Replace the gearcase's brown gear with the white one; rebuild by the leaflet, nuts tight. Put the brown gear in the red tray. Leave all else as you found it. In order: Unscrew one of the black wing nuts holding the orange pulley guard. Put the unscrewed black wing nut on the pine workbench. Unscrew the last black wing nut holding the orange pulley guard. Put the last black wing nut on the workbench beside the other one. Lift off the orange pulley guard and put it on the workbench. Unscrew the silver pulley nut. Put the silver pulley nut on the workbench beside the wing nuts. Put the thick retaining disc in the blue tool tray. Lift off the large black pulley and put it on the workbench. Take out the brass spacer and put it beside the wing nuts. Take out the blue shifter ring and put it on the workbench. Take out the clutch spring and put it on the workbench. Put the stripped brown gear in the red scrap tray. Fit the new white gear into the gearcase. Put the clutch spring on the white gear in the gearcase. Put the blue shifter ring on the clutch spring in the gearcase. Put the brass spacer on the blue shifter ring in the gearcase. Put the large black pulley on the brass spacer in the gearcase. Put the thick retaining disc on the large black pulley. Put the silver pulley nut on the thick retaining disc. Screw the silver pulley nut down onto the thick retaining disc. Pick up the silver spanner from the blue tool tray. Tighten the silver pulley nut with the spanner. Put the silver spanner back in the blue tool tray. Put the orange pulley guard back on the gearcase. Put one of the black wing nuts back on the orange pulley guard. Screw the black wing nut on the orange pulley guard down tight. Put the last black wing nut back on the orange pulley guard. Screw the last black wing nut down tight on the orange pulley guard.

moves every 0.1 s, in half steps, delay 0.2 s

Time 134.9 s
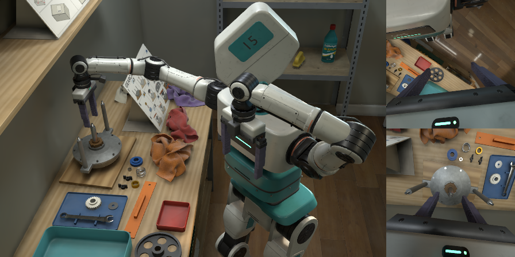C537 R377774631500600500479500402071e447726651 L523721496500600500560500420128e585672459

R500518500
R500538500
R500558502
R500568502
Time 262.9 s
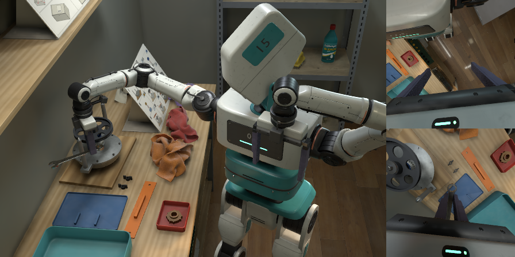C537 R385778577500600499564500423016e434726631 L548722489500600500584500445128e620672474

R465564448499398502500
R464564450499398502500
R466562450499396504500
R466562450499396504500
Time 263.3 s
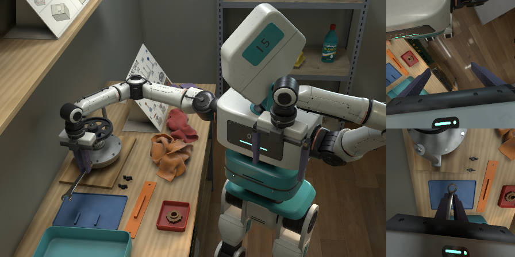C537 R378792565501600499600499492016e428734619 L548721489500600500584500445128e620672475

R465562448499398502500
R465562448499398502500e485530432
R466560450497400503500e488524435
R467556455497406503500e493522434
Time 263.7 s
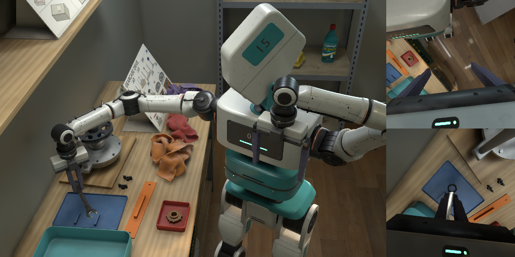C537 R371806554502600499576499565016e424743604 L548721489500600500584500445128e620672475

R474544464499426502500
R483530475499450502500
R491514489499474502500
R497502497
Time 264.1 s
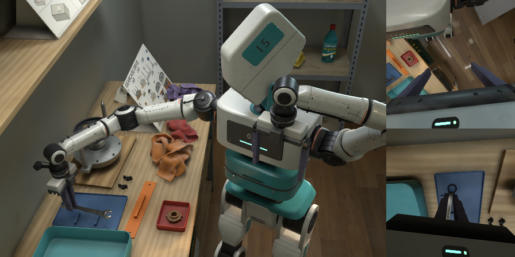C537 R365818545502600500523500597016e423747591 L548721489500600500584500445128e620672475

hold
hold
hold
hold
hold
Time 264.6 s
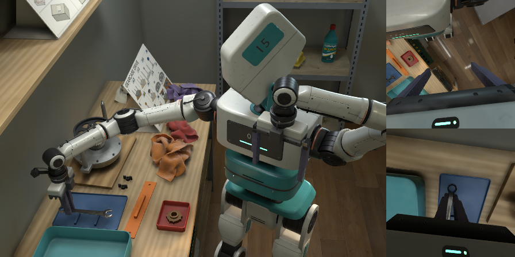C537 R364819545501600500516500599016e423747590 L548722489500600500584500445128e620672475

R499498502
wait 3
R499516497498498499500
R498530493498494499500
R500532494
R501526498
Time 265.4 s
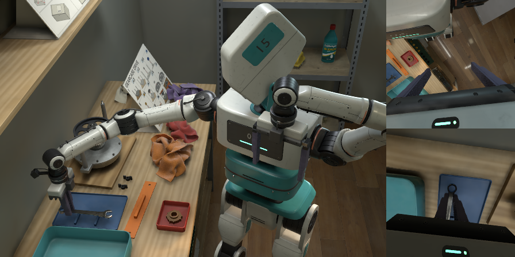C537 R364822544501600499514501599016e423748589 L548722489500600500584500445128e620672475

R501520503
R500516500
R501510498
hold
